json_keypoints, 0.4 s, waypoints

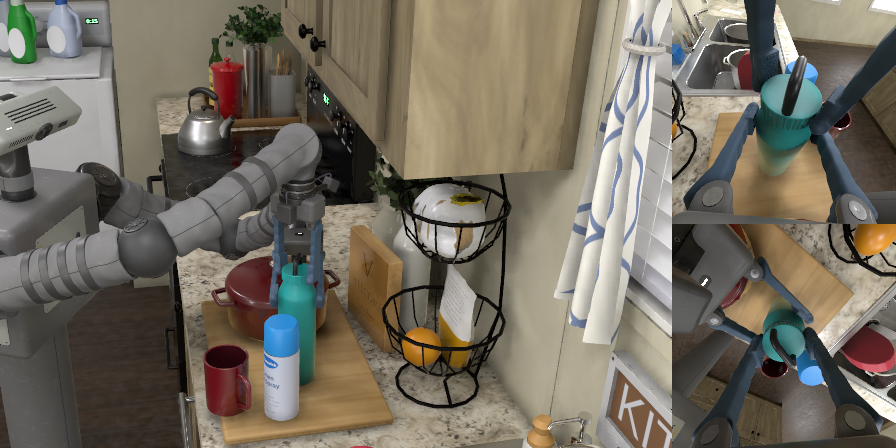R 570 58 270, 0 -2 -100, 94 -34 1, 57. L 572 54 210, 21 -86 -46, -97 -24 0, 74. Camera 951 -1323 1033, -20 89 -42, 97 23 3
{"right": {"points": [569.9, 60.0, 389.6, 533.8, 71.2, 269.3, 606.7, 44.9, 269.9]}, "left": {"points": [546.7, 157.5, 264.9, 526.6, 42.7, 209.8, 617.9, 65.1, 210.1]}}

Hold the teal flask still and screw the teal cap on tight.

{"right": {"points": [570.1, 60.2, 387.4, 549.7, 86.8, 267.3, 590.0, 32.1, 267.5]}, "left": {"points": [546.9, 155.6, 264.8, 531.4, 42.2, 209.5, 613.1, 62.0, 209.8]}}
